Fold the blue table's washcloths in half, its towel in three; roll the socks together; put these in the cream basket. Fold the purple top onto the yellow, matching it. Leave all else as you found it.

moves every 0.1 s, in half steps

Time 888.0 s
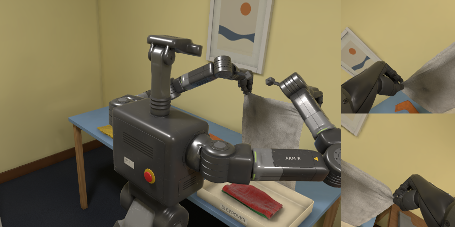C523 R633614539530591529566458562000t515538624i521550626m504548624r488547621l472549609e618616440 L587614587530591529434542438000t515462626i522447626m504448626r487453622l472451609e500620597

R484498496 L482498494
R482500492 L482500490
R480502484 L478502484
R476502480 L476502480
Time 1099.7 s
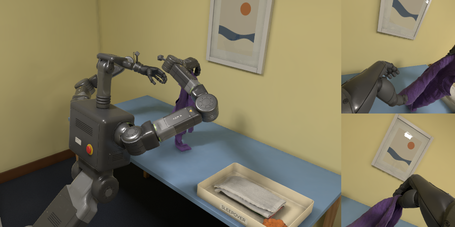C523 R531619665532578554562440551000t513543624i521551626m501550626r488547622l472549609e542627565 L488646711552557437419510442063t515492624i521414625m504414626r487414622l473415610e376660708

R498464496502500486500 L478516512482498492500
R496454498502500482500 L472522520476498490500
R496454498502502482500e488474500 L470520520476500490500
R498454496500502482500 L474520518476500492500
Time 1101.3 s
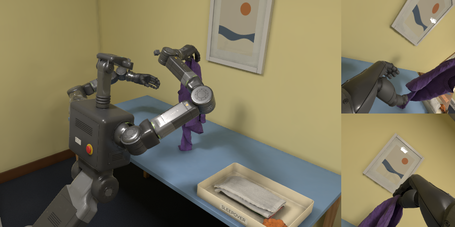C523 R532601665551567555545426549000t512543624i521551626m501551626r488547622l472549609e537619566 L477654719559526423421500439063t515492624i521414625m504414626r487414622l473415610e365670704

hold
hold
hold
hold
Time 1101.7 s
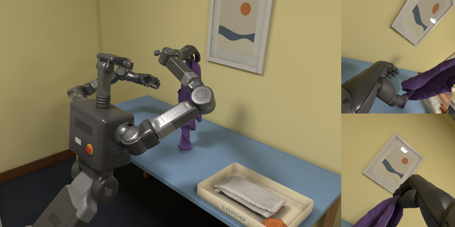C523 R532602665551567555545426549000t512543624i521551626m501551626r488547622l472549609e537619566 L477654719559526423421500439063t515492624i521414625m504414626r487414622l473415610e365670704

hold
hold
hold
hold
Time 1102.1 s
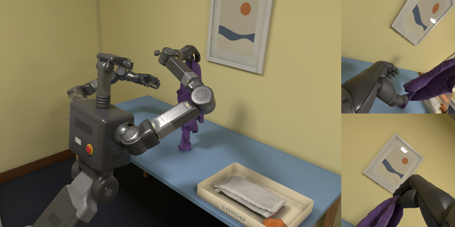C523 R532602665551567555545426549000t512543624i521551626m501551626r488547622l472549609e537619566 L477654719559526423421500439063t515492624i521414625m504414626r487414622l473415610e365670704

hold
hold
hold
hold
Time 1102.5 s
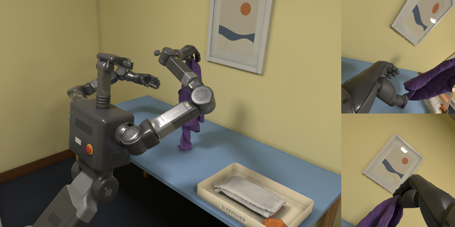C523 R532602665551567555545426549000t512543624i521551626m501551626r488547622l472549609e537619566 L477654719559526423421500439063t515492624i521414625m504414626r487414622l473415610e365670704

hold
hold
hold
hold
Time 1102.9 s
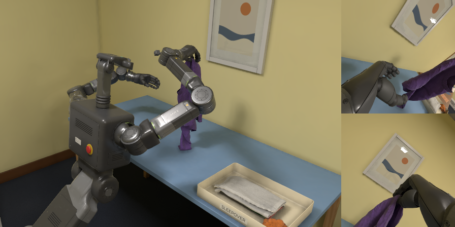C523 R532602665551567555545426549000t512543624i521551626m501551626r488547622l472549609e537619566 L477654719559526423421500439063t515492624i521414625m504414626r487414622l473415610e365670704

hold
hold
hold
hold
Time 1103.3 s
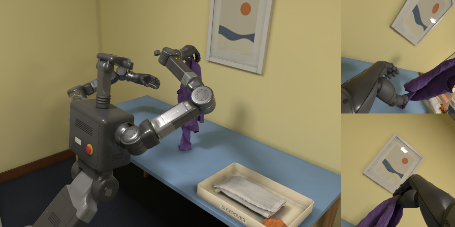C523 R532602665551567555545426549000t512543624i521551626m501551626r488547622l472549609e537619566 L477654719559526423421500439063t515492624i521414625m504414626r487414622l473415610e365670704

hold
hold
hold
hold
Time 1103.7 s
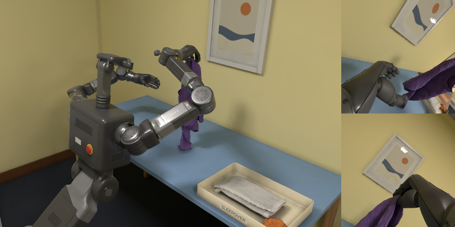C523 R532602665551567555545426549000t512543624i521551626m501551626r488547622l472549609e537619566 L477654719559526423421500439063t515492624i521414625m504414626r487414622l473415610e365670704

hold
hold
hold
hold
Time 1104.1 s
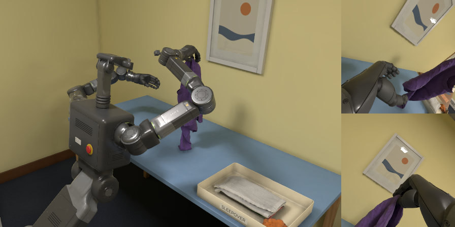C523 R532602665551567555545426549000t512543624i521551626m501551626r488547622l472549609e537619566 L477654719559526423421500439063t515492624i521414625m504414626r487414622l473415610e365670704

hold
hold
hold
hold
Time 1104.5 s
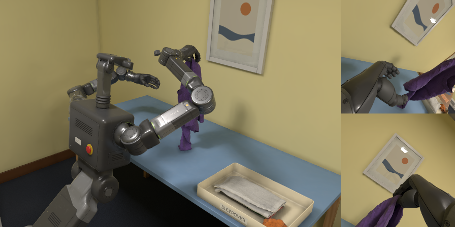C523 R532602665551567555545426549000t512543624i521551626m501551626r488547622l472549609e537619566 L477654719559526423421500439063t515492624i521414625m504414626r487414622l473415610e365670704

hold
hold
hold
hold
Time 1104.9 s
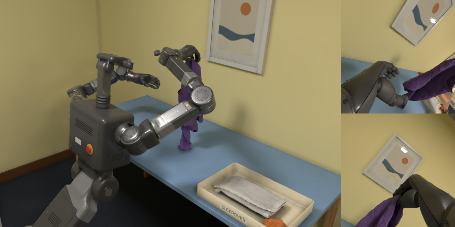C523 R532602665551567555545426549000t512543624i521551626m501551626r488547622l472549609e537619566 L477654719559526423421500439063t515492624i521414625m504414626r487414622l473415610e365670704

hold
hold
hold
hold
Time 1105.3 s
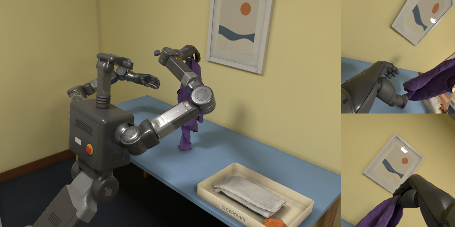C523 R532602665551567555545426549000t512543624i521551626m501551626r488547622l472549609e537619566 L477654719559526423421500439063t515492624i521414625m504414626r487414622l473415610e365670704

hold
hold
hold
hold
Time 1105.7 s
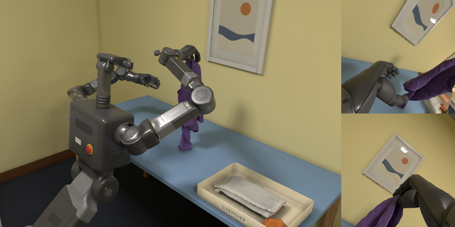C523 R532602665551567555545426549000t512543624i521551626m501551626r488547622l472549609e537619566 L477654719559526423421500439063t515492624i521414625m504414626r487414622l473415610e365670704

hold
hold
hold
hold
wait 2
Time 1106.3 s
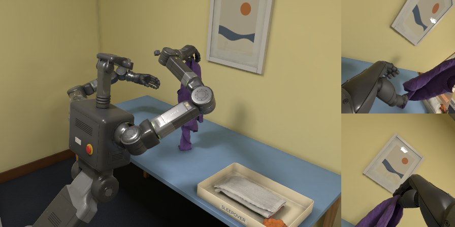C523 R532602665551567555545426549000t512543624i521551626m501551626r488547622l472549609e537619566 L477654719559526423421500439063t515492624i521414625m504414626r487414622l473415610e365670704

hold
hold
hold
R500498502500508500500 L508498480500492500500t500497500i500503500m500502499r500502500
R502498508502514500500 L514496466500484502500t500495500m500501499r500503500l500499499
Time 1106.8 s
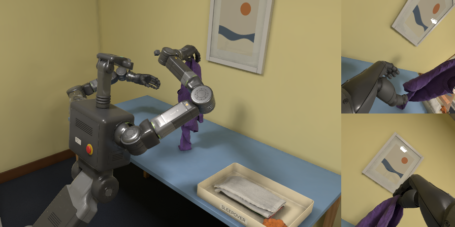C523 R532602666552567553547426548000t512543624i521551626m501551626r488547622l472549609e537619566 L479654717561526425423500437061t515491624i521415625m504415625r487415622l473415610e365669704

R500496512502518498500 L518496456502480502500t500491500i500505500m500502500l500499499
R502496512502518498500 L518496458502478502500t500498500i500501500l499499499
R502496512500518498500 L520498456502478502500t500502500l499497499
R504498512500520498500 L518498456502478502500m500501500
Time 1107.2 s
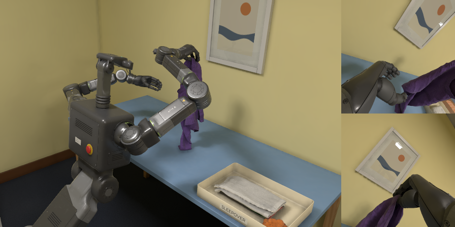C523 R533601669559566546552425541000t513543624i521551626m501550626r488547622l472549609e533616573 L483654709571528436433500426056t515488624i521418625m504416625r487417622l473418611e360666703

R502498512502520498500e474482530 L518496456502480502500
R500498512502518498500 L518496458500480502500
R502496512502518498500 L520496456500478504500
R504496512502520498500 L520496454500478504500
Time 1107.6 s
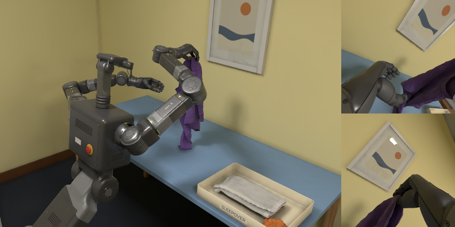C523 R533601672565565539556424533000t513543624i521551626m501550626r488547622l472549609e528613579 L487654701579530447444499417057t515489624i521417625m504417625r487417622l473418611e359663703

R504498512502520498500 L520496456502478502500
R502498512500518498500 L520498458502478502500e528498510
R502498512500518498500 L520496458502478502500
R502496512502518498500 L520494458502478502500
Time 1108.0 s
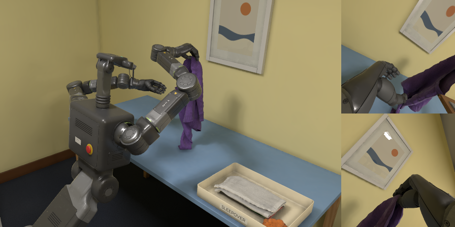C523 R534601675571564530559423526000t513543624i521551626m501550626r488547622l472549609e523612585 L491654694586532459457499410057t515489624i521417625m504417625r487417622l473418611e365662705

R502498512502518498500 L520496458500478500500
R502496512502520496500 L522496456500478500500
R502498512500520496500 L522496456502478502500
R502498512500518498500 L520496456502478502500
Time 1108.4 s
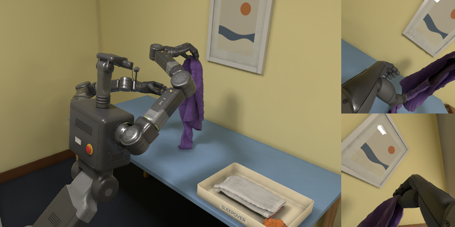C523 R535601678575562521560422517000t513543624i521551626m501550626r488547622l472549609e517611592 L495654686591533473472500404057t515489624i521417625m504417625r487417622l473418611e377664708

R504496512502518498500 L520496456502480502500
R504496510502518498500 L520498458502480502500e580490506
R500498506 L514498472
L504496486500494502500
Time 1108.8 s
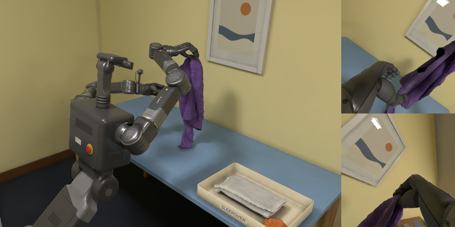C523 R536601680577562514561421511000t513543624i521551626m501550626r488547622l472549609e511612598 L499654680593534483482500402057t515489624i521417625m504417625r487417622l473418611e392663709

hold
hold
hold
hold
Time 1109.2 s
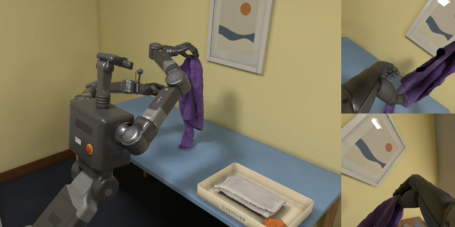C523 R535601680578562514561421511000t513543624i521551626m501550626r488547622l472549609e511612598 L498654680593534484483500402057t515489624i521417625m504417625r487417622l473418611e392662709

hold
hold
hold
hold
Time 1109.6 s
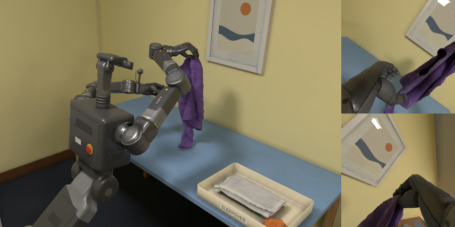C523 R535601680577562514561421511000t513543624i521551626m501550626r488547622l472549609e511612598 L498654680593534484483500402057t515489624i521417625m504417625r487417622l473418611e392662709

hold
hold
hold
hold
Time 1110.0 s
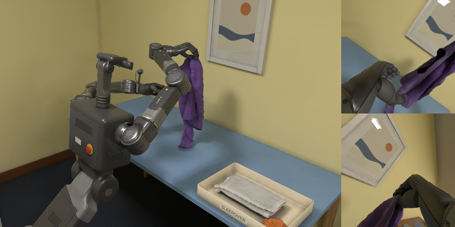C523 R535601680577562514561421511000t513543624i521551626m501550626r488547622l472549609e511612598 L498654680593534484483500402057t515489624i521417625m504417625r487417622l473418611e392662709

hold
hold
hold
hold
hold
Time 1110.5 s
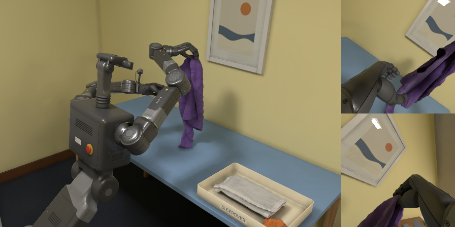C523 R535601680577562514561421511000t513543624i521551626m501550626r488547622l472549609e511612598 L498654680593534484483500402057t515489624i521417625m504417625r487417622l473418611e392662709

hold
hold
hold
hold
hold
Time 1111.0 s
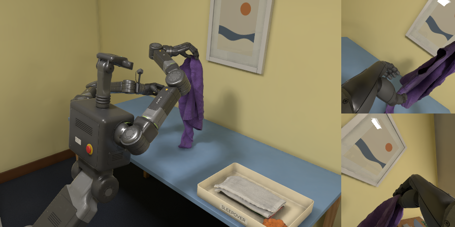C523 R535601680577562514561421511000t513543624i521551626m501550626r488547622l472549609e511612598 L498654680593534484483500402057t515489624i521417625m504417625r487417622l473418611e392662709

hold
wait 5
L514512502500500496500t500496500i500504500m500503500r500503500l499495498
L526526506500500492500t500495500i500505500m500505500r500505500l499500498
L534534506500500492500t500499500i500501500m500501500l499502498
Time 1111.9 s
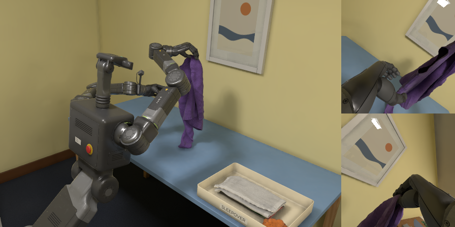C523 R535601680577562514561421511000t513543624i521551626m501550626r488547622l472549609e511612598 L501656681593532483483500402052t515487624i521420625m504419625r487419622l473416611e393665709

L536528504500500492500t500493500i500503500m500502500
L536522500498500492500t500498500i500501500m500502500l500497499
L536520500498498492500t500496500i500502500m500502500l499500500
L538516496t500501500l500501500
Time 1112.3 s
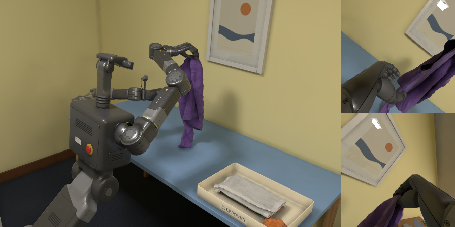C523 R535601680577562514561421511000t513543624i521551626m501550626r488547622l472549609e511612598 L508661682595527483483500401046t515483624i521422625m504422625r487422622l472418609e398671708

L542514494e536510496
L544510490e542504494
L542506488e540504494
L526502488
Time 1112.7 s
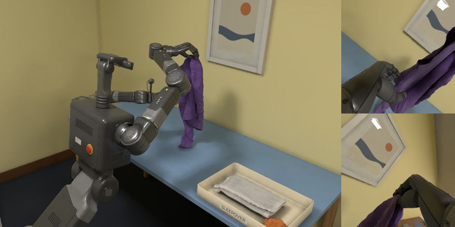C523 R536601680577562514561421511000t513543624i521551626m501550626r488547622l472549609e511612598 L517664681595526484483500401046t515484624i521422625m504422625r487422622l472420609e406673707

hold
L500498496
hold
hold
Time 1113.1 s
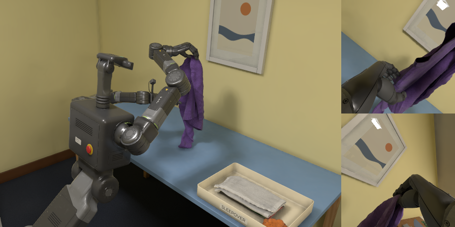C523 R535601680578562514561421511000t513543624i521551626m501550626r488547622l472549609e511612598 L518664681595526484483500401046t515484624i521422625m504422625r487422622l472420609e407673706

hold
hold
L502498498
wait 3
Lt500495500i500504500m500505500r500505500l500506500
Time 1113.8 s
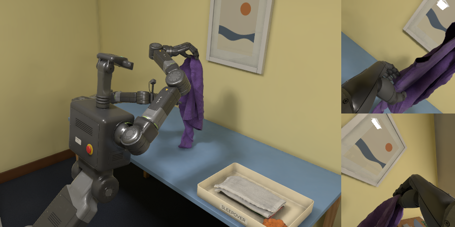C523 R535601680577562514561421511000t513543624i521551626m501550626r488547622l472549609e511612598 L518664681595526484483500401046t515484624i521423625m504422625r487422622l472420609e407673706

hold
Li500504500m500505500r500505500l500505500
Lt500496500i500504500m500505500r500506500l500505500
Lt500496500i501504500m500505500r500506500l500505500
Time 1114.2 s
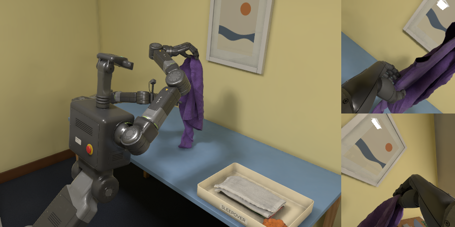C523 R535601680577562514561421511000t513543624i521551626m501550626r488547622l472549609e511612598 L518664681595526484483500401034t516478624i521428625m504429625r487429622l472428609e407673706

Li501504500m500505500r500506500l500505500
Lt499496500i500504500m500505500r500506500l500505500
Lt499496500i500504500m500505500r500506500l500505500
Lt500496500i500504500m500505500r500506500l500505500
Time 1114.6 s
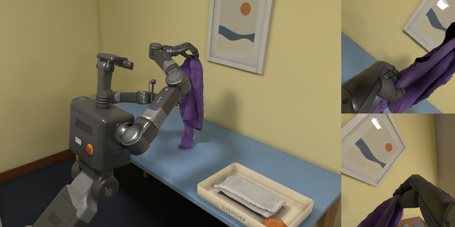C523 R535601680577562514561421511000t513543624i521551626m501550626r488547622l472549609e511612598 L518664681595526484483500401024t515473624i521433625m504435625r487437622l472434609e407673706

Lt500495500i500504500m500505500r500506500l500505500
Lt500495500i500504500m500505500r500506500l500505500
Lt500495500i500504500m500505500r500506500l500505500
Lt500495500i500504500m500505500r500506500l500505500
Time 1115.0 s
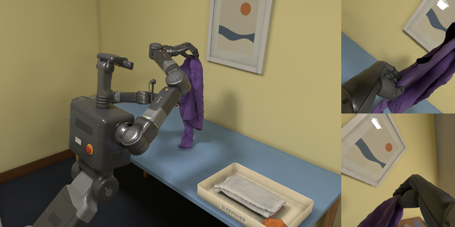C523 R535601680577562514561421511000t513543624i521551626m501550626r488547622l472549609e511612598 L518664681595526484483500401013t515468624i521438625m504441625r487444622l472440609e407673706

Lt500495500i500504500m500505500r500506499l500505500
Lt500495500i500504500m500505500r500506499l500505500
Lt500495500i500504500m500505500r500506500l501505500
Lt500495500i500504500m500505500l501505500
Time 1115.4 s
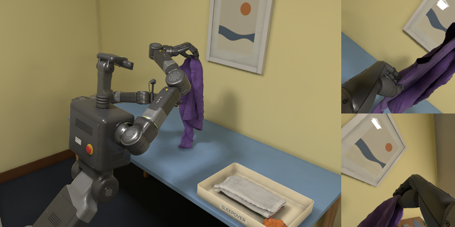C523 R535601680577562514561421511000t513543624i521551626m501550626r488547622l472549609e511612598 L518664681595526484483500401002t515462625i521443625m504447626r487451622l472446609e407673706

Lt500495500i500504500m500505500l500505500
Lt500495500i500505500m500506500l500504500
Lt500493499i500505500
Lt500492499i500506500
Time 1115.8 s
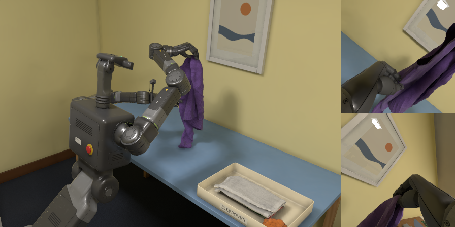C523 R535601680577562514561421511000t513543624i521551626m501550626r488547622l472549609e511612598 L518664681595526484483500401000t515461626i521446626m504450627r487453622l472451609e407673706

Lt500496499i500507499
Lt500494498i499504499m500504498
Lt501482494i499509497m501507496
Lt503470488i498513494m501509495
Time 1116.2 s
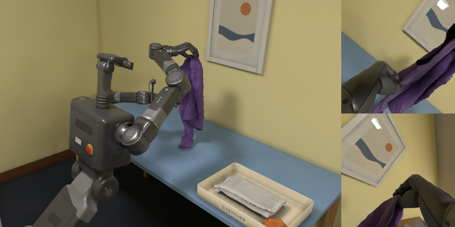C523 R535601680577562514561421511000t513543624i521551626m501550626r488547622l472549609e511612598 L518664681595526484483500401000t515462626i521449626m504451627r487453622l472451609e407673706

Lt504462482i498518491m501511493
hold
Li498519491
hold
Lm496512493
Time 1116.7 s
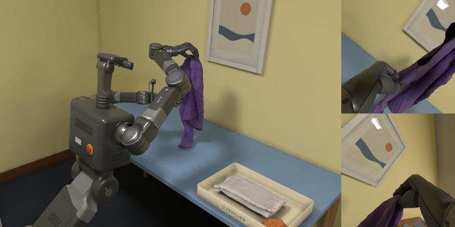C523 R535601680577562514561421511000t513543624i521551626m501550626r488547622l472549609e511612598 L518664681595526484483500401000t517459625i523448626m509449627r487453622l472451609e407673706

hold
hold
hold
hold
Li496518492
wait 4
R502498494 L498494498502502500500
R508500478500494502500 L490482508506504508500
R516502460500488504500 L482468518512508516500
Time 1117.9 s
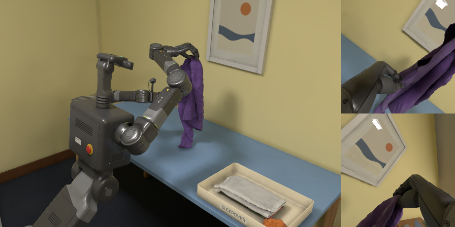C523 R536602678577562516561422513000t513543624i521551626m501550626r488547622l472549609e513612597 L517663682594529483482502402000t517459625i523448626m509449627r487453622l472451609e406672707

R522502448498484506500e556496438 L476456524516510520500
R520504446498484506500 L476456524516510520500
R518504450498484506500 L476456524516508520500
R516506454498482506500 L478460522516508522500
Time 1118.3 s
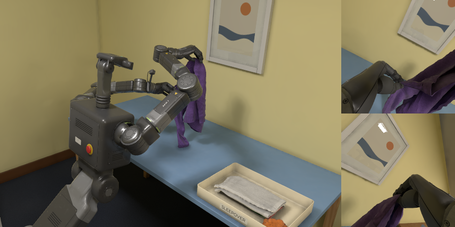C523 R540603669572565524562424521000t513543624i521551626m501550626r488547622l472549609e524612585 L512655687588544481475509404000t517459625i523448626m509449627r487453622l472451609e399662709

R516504458498482506500 L480458520516510522500
R514506460498484504500 L482458518516510522500e482450500
R510506464498484504500 L484458512518510520500e488452498
R508506466498484506500 L486458510518510520500e490456498
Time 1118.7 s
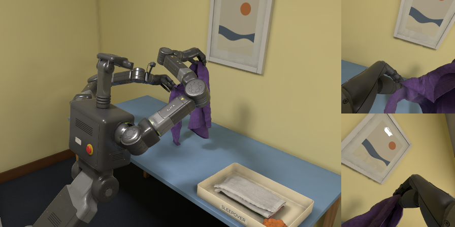C523 R543605662567568531561426529000t513543624i521551626m501550626r488547622l472549609e532615574 L508648691579559481466516407000t517459625i523448626m509449627r487453622l472451609e395652709

R506504470500486506500 L490460508520506516500
R504506474500488506500 L490462504524504512500
R502506476500488504500 L492462502526504510500
R502508474500488504500e518512464 L490462502526504508500
